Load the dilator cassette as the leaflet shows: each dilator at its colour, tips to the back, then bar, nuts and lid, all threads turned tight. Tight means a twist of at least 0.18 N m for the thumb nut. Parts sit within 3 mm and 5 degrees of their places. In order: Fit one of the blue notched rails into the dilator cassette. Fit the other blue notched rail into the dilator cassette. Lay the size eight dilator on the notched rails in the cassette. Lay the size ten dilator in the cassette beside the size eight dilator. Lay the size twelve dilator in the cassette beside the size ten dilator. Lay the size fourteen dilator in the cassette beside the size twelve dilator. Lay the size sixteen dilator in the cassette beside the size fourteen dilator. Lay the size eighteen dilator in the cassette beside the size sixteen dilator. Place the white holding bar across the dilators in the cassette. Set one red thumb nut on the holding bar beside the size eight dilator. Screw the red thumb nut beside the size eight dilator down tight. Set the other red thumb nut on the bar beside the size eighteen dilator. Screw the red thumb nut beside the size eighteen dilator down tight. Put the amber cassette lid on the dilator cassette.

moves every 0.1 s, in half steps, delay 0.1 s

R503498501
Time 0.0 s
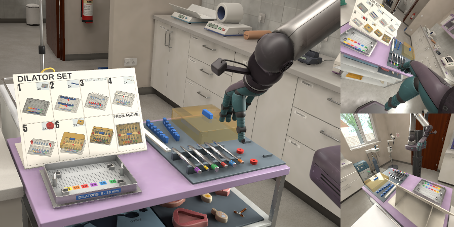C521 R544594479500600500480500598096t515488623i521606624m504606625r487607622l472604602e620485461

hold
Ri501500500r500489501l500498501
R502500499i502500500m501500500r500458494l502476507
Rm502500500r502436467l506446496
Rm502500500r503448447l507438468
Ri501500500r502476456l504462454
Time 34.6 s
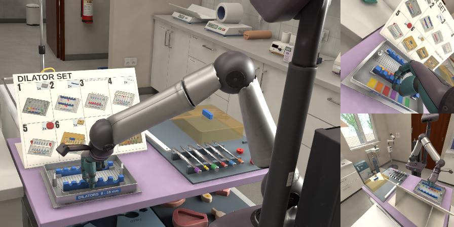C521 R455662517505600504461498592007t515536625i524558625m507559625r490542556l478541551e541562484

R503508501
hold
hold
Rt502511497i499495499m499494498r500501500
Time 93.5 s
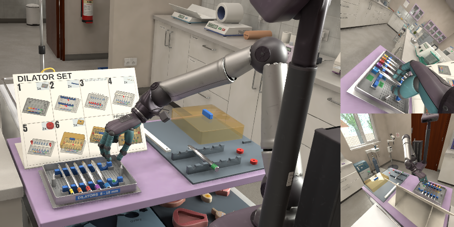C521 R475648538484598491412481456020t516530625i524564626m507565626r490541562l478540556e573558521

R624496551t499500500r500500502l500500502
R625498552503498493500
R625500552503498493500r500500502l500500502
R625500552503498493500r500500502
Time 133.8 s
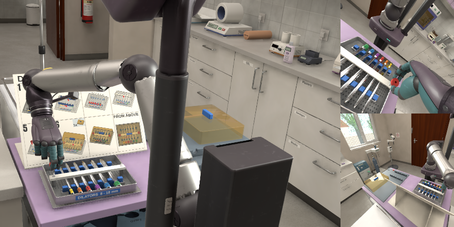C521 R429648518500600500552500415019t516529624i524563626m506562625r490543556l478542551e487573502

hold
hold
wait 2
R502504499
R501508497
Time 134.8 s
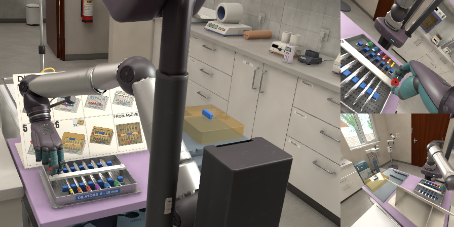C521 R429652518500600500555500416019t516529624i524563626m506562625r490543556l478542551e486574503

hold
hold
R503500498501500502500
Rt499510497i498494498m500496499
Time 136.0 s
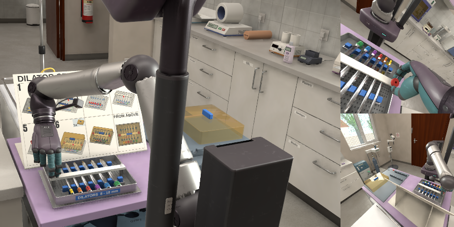C521 R428654518501600500522500402019t515529624i523563625m506562626r490543556l478542551e491571503

R502498503499630503500e565444453
R503500505501634502500
R505500504501634502500
R505500504501634502500
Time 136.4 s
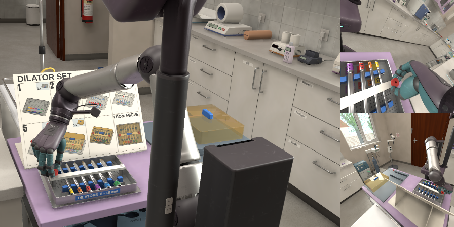C521 R428654518500600500448500414019t515529624i523563625m506562626r490543556l478542551e502561493

R505498504501634502500
R504498502501634502500
R501496502501626502500t502510497m500495498
R498496501501616502500
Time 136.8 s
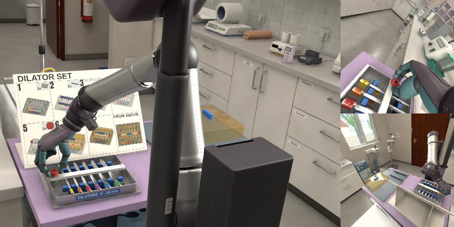C521 R429654518501600500403500477019t515529624i523563625m506562626r490543556l478542551e510553477

R498494501501600502500
R497494499501586502500
R497494499501574502500
R498496501501564502500
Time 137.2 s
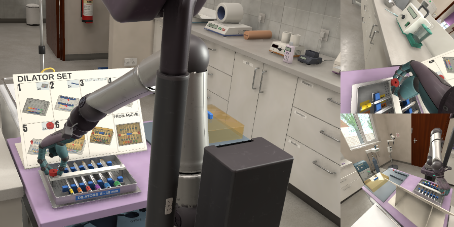C521 R429654518501600500406501535019t515528624i523562625m506561625r490543556l478542551e512551466

R499496503501560502500
R502496503500558500500t501512497i499496499m500497499
R502496503500562500500
R503496505502566499500
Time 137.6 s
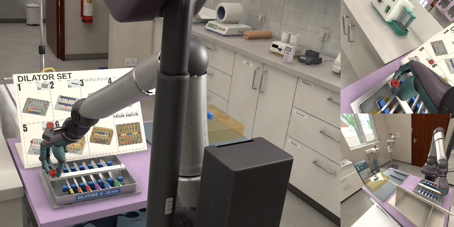C521 R429654518500600499425500566019t515528624i523562625m506561625r490543556l478542551e510551460

R503494505503574501500
R504494502502584499500
R504496499502598499500e439514461
R504498495502612499500
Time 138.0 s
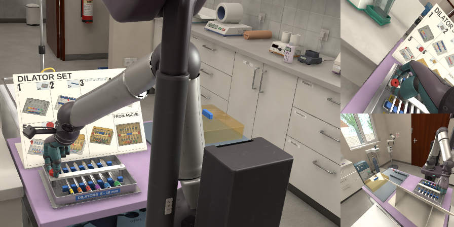C521 R429654518499600499460501592019t515528624i523562625m506562626r490543556l478542551e503552455

R505500492502626499500
R502500492502632499500
R502502492500636500500
R501502494500634500500t502510498i499494498m500494498
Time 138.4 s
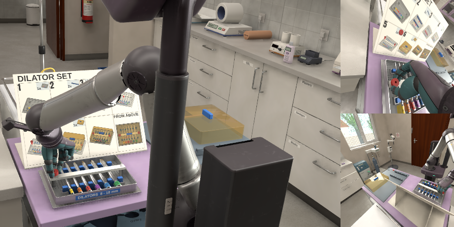C521 R429654518499600500522500597019t515529624i523564626m506563626r490543556l478542551e491556450

R501502494500634500500
R501500497497634499500
R502500499497630499500
R503500501497618499500
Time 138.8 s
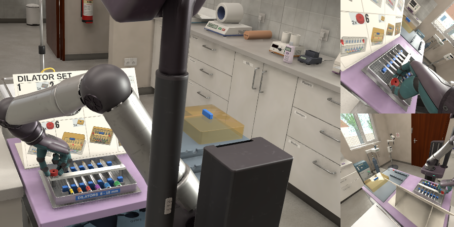C521 R429654518499600501590500543019t516530624i523564626m506563626r490543556l478542551e467570452

R503500501498600501500
R504500499498576501500
R504500499498552501500
R504500499498528501500
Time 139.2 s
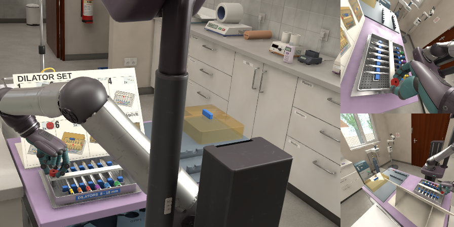C521 R429654518500600501599500487019t516530624i523564625m506562626r490543556l478542551e460577459

hold
hold
R503500498500500500500
hold
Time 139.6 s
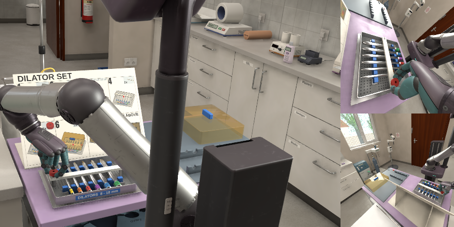C521 R429654518500600500598500479019t516529624i523563625m506562626r490543556l478542551e460577460

R503500498500494500500t500506498i500496499m500497498
R502498499500480500500t500501500i500499500m500499500
R502496499500460500500t500498500i500502500m500502500
R502496499500434500500t500497500i499504500m500504500
R502496499501410502500t499493500i500508500m500510500r500499501l500499501
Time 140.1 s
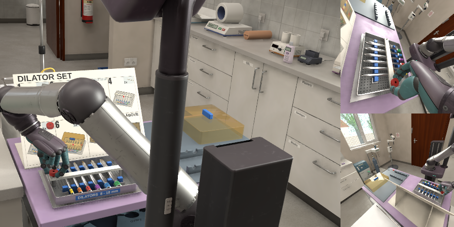C521 R429654518500600500600500493022t516527624i523565626m506563626r490543556l478542551e462575457

R502496499501388502500t499494500i500507500m500510500r500500503l500500503
R502496496502374499500t499497500i501504500m500506500r500499504l500499504
R501496494502366499500m500501500r500497504l501497504
R501496494502364499500i500499500r500498506l501498504
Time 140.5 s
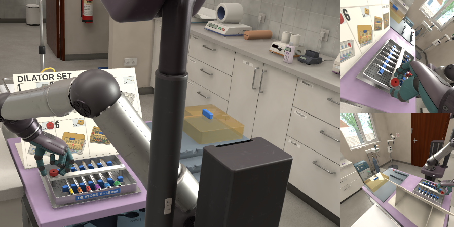C521 R429654517499600500588501547036t515522624i523572625m506572626r490542559l478541554e470568451

R502496496502362499500l501499504
R503496498503362501500
R504494499501362502500r500500502
R504492502501368502500
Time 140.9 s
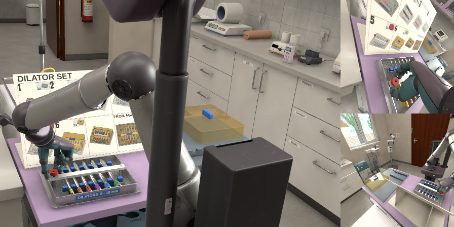C521 R429653517500600500517500599035t515522624i523571625m506572626r490540565l478539559e494555450

R504490507500382500500
R502492511500398500500
R502492511501414502500
R501494509501428502500
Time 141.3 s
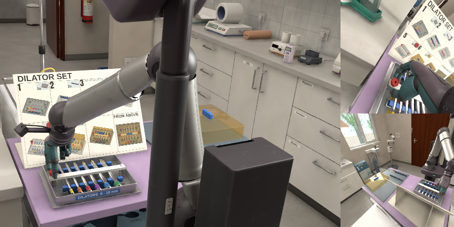C521 R429652518501600499450501587034t515522624i523571625m506572626r490540566l479539559e508551456

R502494506501436502500
R501498502501440502500
R502498499501440502500
R501498497500438500500
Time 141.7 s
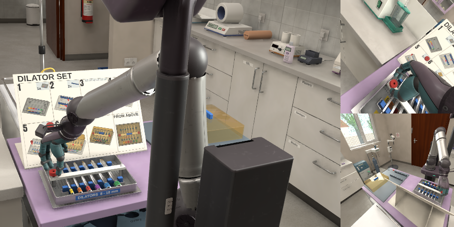C521 R428652519500600500421500562034t515522624i523571625m506572626r490540566l479539559e511551461

R499498496500436500500
R499498496500430500500
R501498497501418502500
R504500499501404502500
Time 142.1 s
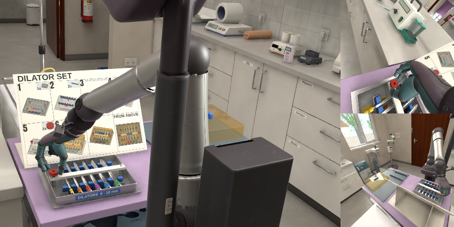C521 R428652518501600500404501528034t515522624i523571625m506572626r490540566l479539559e512552468

R508502502499386503500
R511504502498374501500
R509506503498366501500e449540598
R508506502500362500500
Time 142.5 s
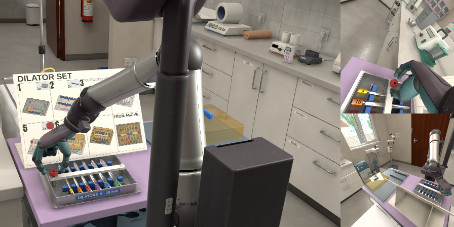C521 R429652518500600501407500462034t515522624i523571625m506572626r490540566l479539559e507556482

R506504501500362500500
R503502501501362497500
R503502501501362497500
R500502500501364497500
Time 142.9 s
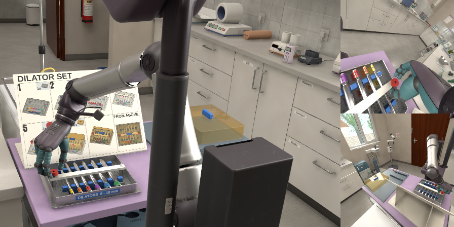C521 R429653518499600500464500407034t515522624i523571625m506572626r490540566l479539559e496565497

R501502497501374497500
R501502497501388497500
R502504496502414496500e452528503
R503504498502438499500
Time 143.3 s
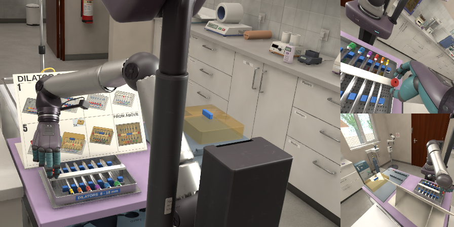C521 R429653518499600500535500406034t515522624i523571625m506572626r490540566l479539559e487573502

R503502498502464499500
hold
hold
hold
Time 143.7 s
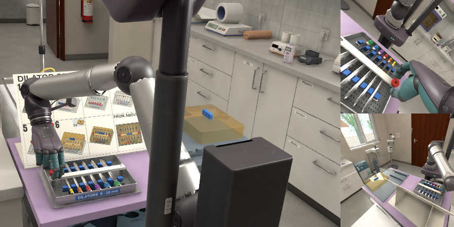C521 R429654518500600500554500416034t515522624i523571625m506572626r490540566l479539559e484574501

Rt500505500i500495500m500494500
hold
R503498501t500505500i500495500m500494500
Rt500504500i500495500m500494500
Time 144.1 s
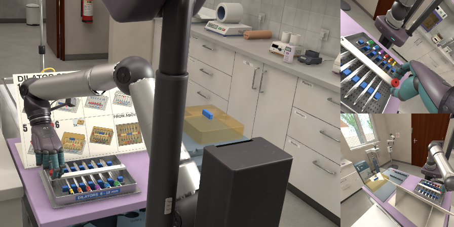C521 R429654518500600500554500416026t515526624i523567625m506566626r490540566l479539559e484574501

Rt500504500i500495500m500494500
Rt500502500i500494500m500499500
Rt500503499i500498499m500498498
Rt500508498i500497499m500496498r500500499l500500499
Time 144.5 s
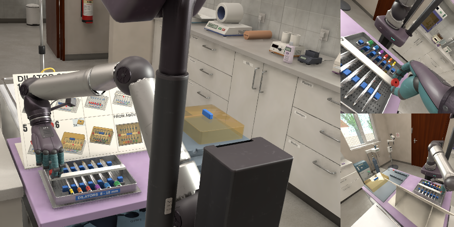C521 R429654518500600500554500416021t515528625i524564626m506564626r490540566l479539559e484574501

Rt501511497i499496498m500494497r500500497l501500497
Rt501508498i499496499m500495498
R502498499500502500500r500500497
R502498499500514500500r500500497l501501498
R502498499500530500500l501501498
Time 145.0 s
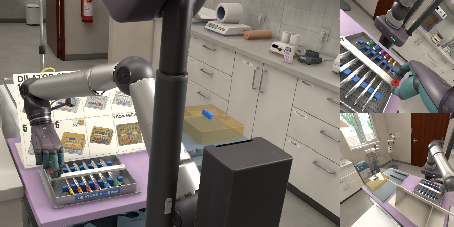C521 R429654518500600500554500416020t515529624i524564626m507564625r490540562l479539556e484574501

R503498501500556500500r500500497l500501498
R503498501501580502500
R504498502501604502500r500501497l500500498
R504496502501620502500t501508498l500501498
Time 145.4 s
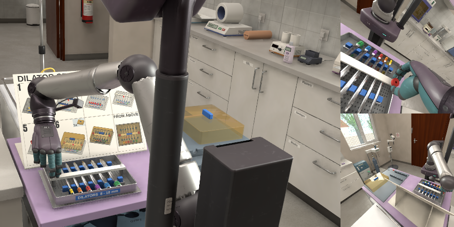C521 R429654518500600501522501402020t515529624i524564626m507564625r490540559l479540554e490570501

R504498502499630503500t501509498i499495498m499494498e563446454
R507498503499634503500t501510497i499494498m499493498r500501499l500501499
R507498503499636503500r500501499l500501499
R506498501501636502500
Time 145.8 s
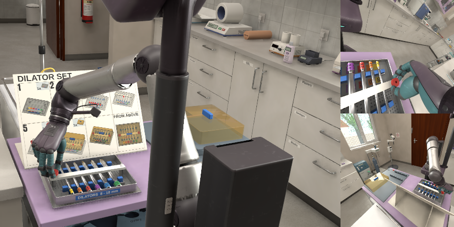C521 R429654518500600500449501414019t515530624i524564625m506563625r490541557l478541552e501561491

R506498501501636502500t502509498r500501499
R504496499501634502500
R502494499501628502500t502508498m500495498r499501499
R499494498501616502500t501509498m500494498
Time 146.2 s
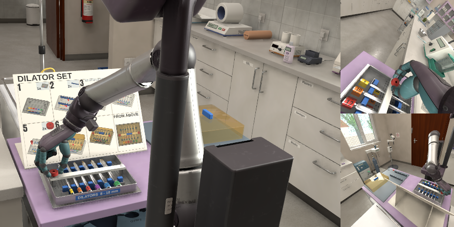C521 R429654518501600500403501477019t515530624i524564625m506563626r490542556l478542551e509553476

R496494498501600502500
R496494498501586502500t501506499i499496499m500496499
R497494499501574502500t502508498
R497494499501564502500t502510497m500496498
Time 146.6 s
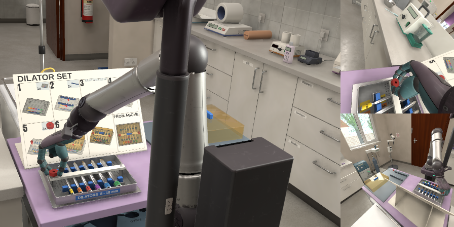C521 R429654518501600500405501530019t515528624i524563625m506562625r489543556l478542551e512552467

R500494500501560502500t502512497i499496499
R501496502501558502500
R502494503502560499500t503512497
R502494503502564499500
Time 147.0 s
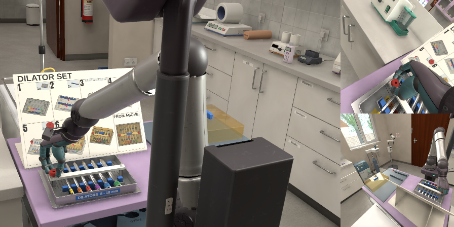C521 R429654518500600499425500566019t514528624i523562625m506562625r489543556l478542551e510551459

R502494503502574499500e460506457
R501494502503584501500
R502494499502596499500
R502498496502612499500
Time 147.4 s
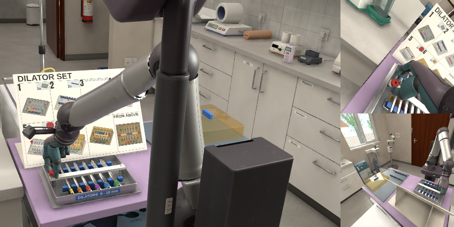C521 R429654518500600499454501589019t514528624i523562625m506562625r489543556l478542551e505552454

R503500493502626499500
R500500493502634499500
R500500493501636497500
R499500496501636497500
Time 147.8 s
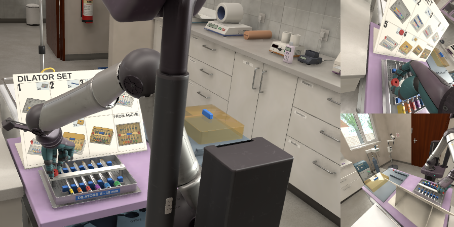C521 R429654518499600500522500598019t514530624i523564625m506563625r489543556l478542551e489557447

R501500497499636498500t503509498i499494498m500493498
R502500499499634498500
R503500501497630499500
R503498501497620499500
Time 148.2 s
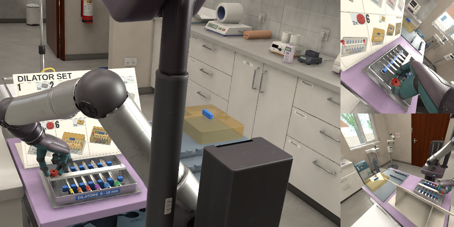C521 R429654518499600502590500544019t515530624i523564625m506563626r489543556l478542551e465572449

R503498501497602499500
R503500501497578499500
R503500501497554499500
hold
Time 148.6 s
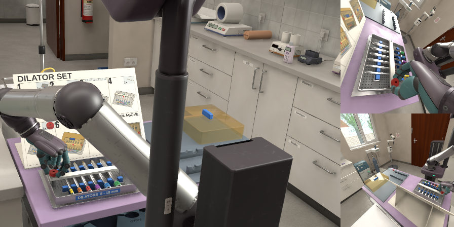C521 R429654518500600502599500488019t515530624i523563625m506563626r489543556l478542551e458579456

hold
hold
hold
R503498501498486501500t502506498i500497499m500497498
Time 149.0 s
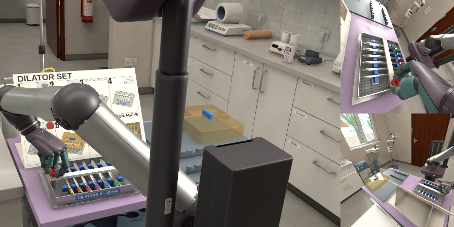C521 R429654518500600501598500479019t515529624i523563625m506563626r489543556l478542551e458579457

R503498501498468501500t500501500i500499500m500499500
R502496499498440501500t500498500i500502500m500502500
R502496499499416498500t500496500i500504500m500504500
R501496497499392498500t500493500i500507500m500508500r500499501l500499501
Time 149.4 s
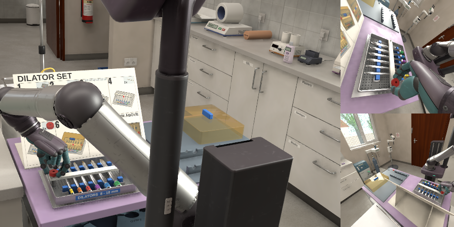C521 R428654518499600500600501507024t515527624i523565625m506566626r489543556l478542551e461576453

R501496494501376497500m500508499r501497503l500500503
R502496492502366499500t500497500m500504500r500498506l500499504
R502498492502364499500r500499504l501497504
R503498493501362497500r500500503l501498505
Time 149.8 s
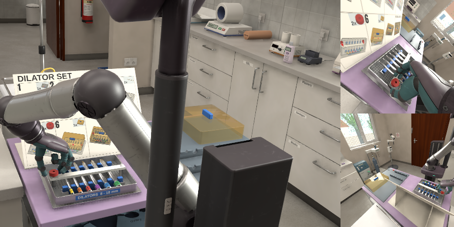C521 R428653518499600500568500573035t514522624i523571625m506572626r490540561l478540555e476565446

R503498493501362497500r500500502
R505496497501362497500r500500502
R504494499500364500500r500500502l500500502
R506492506500376500500r500500502
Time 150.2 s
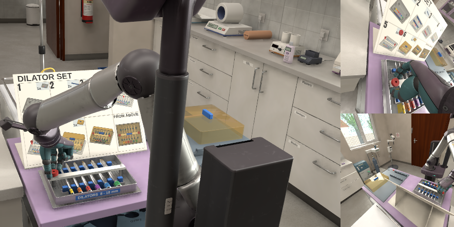C521 R428653517500600500493500600035t514522624i523571625m506572626r490540563l478539559e496554449

R504492509500390500500r500500502
R504492509503408501500r500500502
R501494509501422502500l501500500
R502496506501432502500
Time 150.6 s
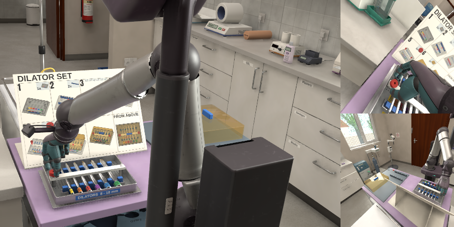C521 R428652518500600500439500579035t514522624i523571625m506572626r490540566l478539560e508551456

R501498502500438500500
R501498497500440500500
R499498496500438500500
R499498496501436502500
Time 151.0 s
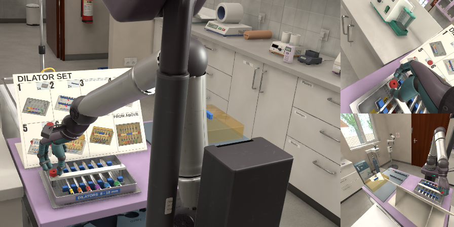C521 R428652518501600500415501552035t514522624i523571625m506572626r490540566l479539560e511551462

R499498496501430502500
R502498499501418502500
R504500499500404500500
R508502502498388501500e468520571
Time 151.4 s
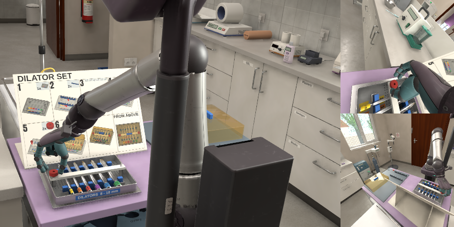C521 R428652518501600501401501516035t514522624i523571625m506572626r490540566l479539560e511551467

R511504502498374501500
R511506502498366501500
R509506503500364500500
R506504501500362500500
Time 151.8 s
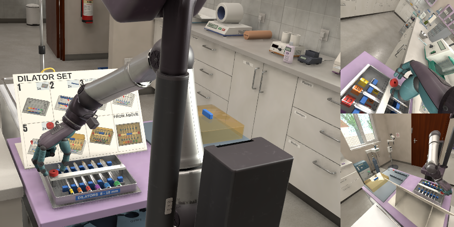C521 R429653518500600500416500446035t514522624i523571625m506572626r490540566l479539560e505556481

R503502501499362498500
R503502501501362497500
R502502499501364497500e426560551
R502502499501374497500
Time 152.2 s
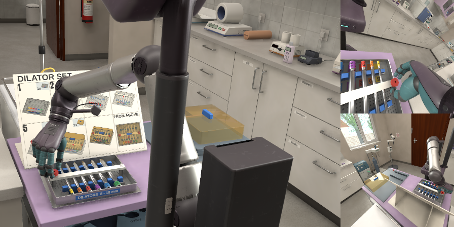C521 R429653519499600500492500400035t514522624i523571625m506572626r490540566l479539560e493567498

R501502497501386497500
R501502497501410497500
R502502496502434499500
R503502498502462499500
